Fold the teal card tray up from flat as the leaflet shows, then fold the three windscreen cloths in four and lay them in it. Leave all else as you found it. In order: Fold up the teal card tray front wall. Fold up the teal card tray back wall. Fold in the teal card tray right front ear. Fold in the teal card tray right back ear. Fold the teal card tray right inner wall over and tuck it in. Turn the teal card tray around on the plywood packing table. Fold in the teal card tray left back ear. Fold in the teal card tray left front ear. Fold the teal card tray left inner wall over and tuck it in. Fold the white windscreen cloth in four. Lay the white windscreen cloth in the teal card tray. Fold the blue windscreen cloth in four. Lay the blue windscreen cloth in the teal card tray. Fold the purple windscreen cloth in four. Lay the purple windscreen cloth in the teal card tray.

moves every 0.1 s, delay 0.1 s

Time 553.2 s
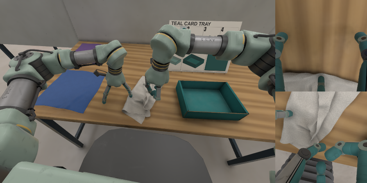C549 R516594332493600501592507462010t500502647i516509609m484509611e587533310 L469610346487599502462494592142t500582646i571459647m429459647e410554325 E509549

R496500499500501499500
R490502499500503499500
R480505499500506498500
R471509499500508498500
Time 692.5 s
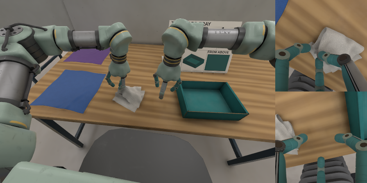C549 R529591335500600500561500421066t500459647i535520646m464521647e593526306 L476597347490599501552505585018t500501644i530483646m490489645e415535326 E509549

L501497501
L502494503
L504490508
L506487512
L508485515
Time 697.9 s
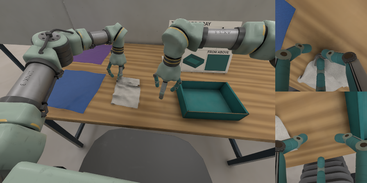C549 R529591334500600500561500421066t500459647i535520646m464521647e593526306 L468608379488598486552518584040t500526645i527485647m476487646e432541331 E509549

Lt500520501i516490500m483489500
Lt500506502m494494501
hold
hold
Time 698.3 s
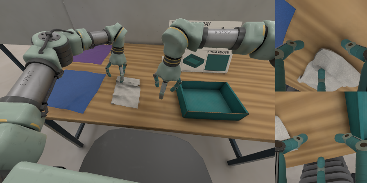C549 R529591334500600500561500421066t500459647i535520646m464521647e593526306 L468608379488598486552518584088t500554646i543475647m454474647e432541331 E509549

Lt500499500m501500500
L500499499i501500500
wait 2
L501498500
hold
L501497500
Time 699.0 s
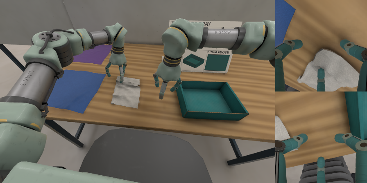C549 R529591334500600500561500421066t500459647i535520646m464521647e593526306 L468608379488598486552518584088t500552647i545474647m455474647e432541331 E509549

R500499499500499500500 L500497500
R500498500500496500500 L500494501
R500498503500491500500 L500488503
R501497506500487500500 L501482505
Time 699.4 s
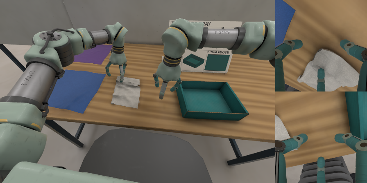C549 R529591335500600500563500422066t500459647i535520646m464521647e593526306 L468607380488598486552518584088t500552647i545474647m455474647e433540331 E509549

R502497509500485500500 L501476506
R502497510500484500500 L501475505
R502497511500484500500 L501478504501499500500
R502498511500483500500 L501482501501495500500
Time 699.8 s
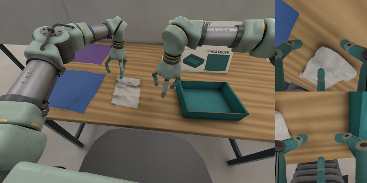C549 R530590338500600500575500434066t500459647i535520646m464521647e592525306 L468600382488598487552518584088t500552647i545474647m455474647e436536331 E509549

R502498511501481500500 L501488497502489500500
R502498510501480500500 L502492492502483500500
R502498510500480500500 L503494487503479499500
R502498509500480500500 L504496482503478499500
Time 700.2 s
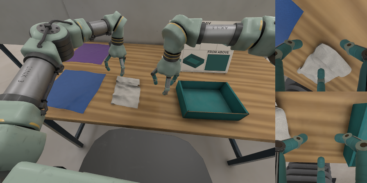C549 R530590341500600500586500450066t500459647i535520646m464521647e591524306 L469598381490599487540516590088t500552647i545474647m455474647e434535331 E509549

R502498510500480500500 L505496478504477499500
R502498510500479500500 L506497475503477500500
R503498510500479500500 L507496472503477500500e478507496
R503498510500479500500 L508497469503478500500e480508497
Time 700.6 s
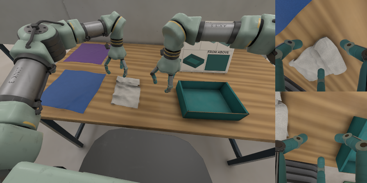C549 R531590345500600500595500469066t500459647i535520646m464521647e589523306 L471597374493599489517512598088t500552647i545474647m455474647e426535329 E509549

R503498509500479500500 L509497467503478499500e480510497
R503498509500479500500 L509497466503478499500e480511496
R503499509500479500500 L509497465503477499500
R503498509501480500500 L509497465503477499500
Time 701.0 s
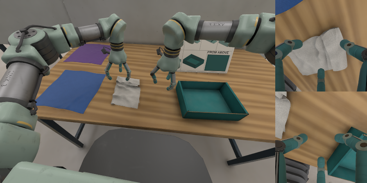C549 R532590348500600500600500491066t500459647i535520646m464521647e588523307 L474597365496600491495509599088t500552647i545474647m455474647e419539328 E509549

R503499508501480500500 L508498465503477500500
R503499507500480500500 L508498467503477500500
R503499507500479500500 L507498469503477500500
R503499507500479500500 L507499470502478500500
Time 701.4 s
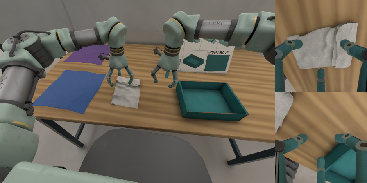C549 R532590351501600500599500512066t500459647i535520646m464521647e587523307 L476597355498600494471506596088t500552647i545474647m455474647e415541327 E509549

R503499507500479500500 L506501471501479500500
R503499506500479500500 L505503471500480500500
R503500506500479500500 L505506471500481501500
R503500506500479500500 L505509470500481501500
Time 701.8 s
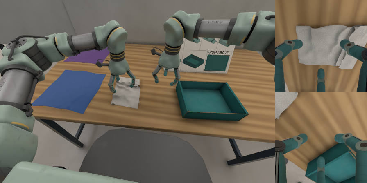C549 R533590353500600500594500533066t500459647i535520646m464521647e586522308 L478598347499600495452504587088t500552647i545474647m455474647e413545326 E509549

R503501506500479500500 L505511469500481501500
R504501506500480501500 L505513470499481501500
R503501505500480501500 L504514472499481501500
R503501505500480500500 L504515476499481501500
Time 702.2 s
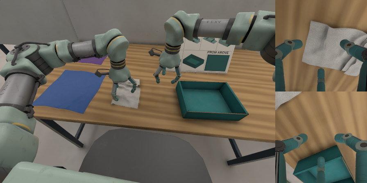C549 R534591355500600500585500553066t500459647i535520646m464521647e586523308 L479602338499600494435504576088t500552647i545474647m455474647e412550326 E509549

R503500504500479500500 L503516479499481501500
R502500502500480500500 L503515484500482501500
R501499501500482500500 L502514489500485501500
R501499500500485500500 L501513493500489501500
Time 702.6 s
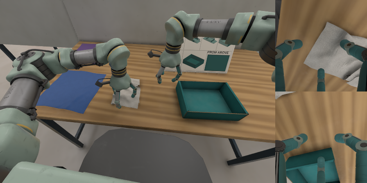C549 R535592356500600500572500569066t500459647i535520646m464521647e585523308 L480607333500600494422504563088t500552647i545474647m455474647e412555326 E509549

R501499499501489500500 L501513496
R501499499501491500500 L500512498
R500499499500493500500 L500512499
R500499499500494500500 L500510499500499500500
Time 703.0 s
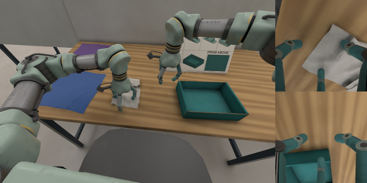C549 R535592356500600500564500577066t500459647i535520646m464521647e585522308 L480611332499600493419503558088t500552647i545474647m455474647e412558325 E509549

L500508499
hold
R500499499500499500500
R501499499
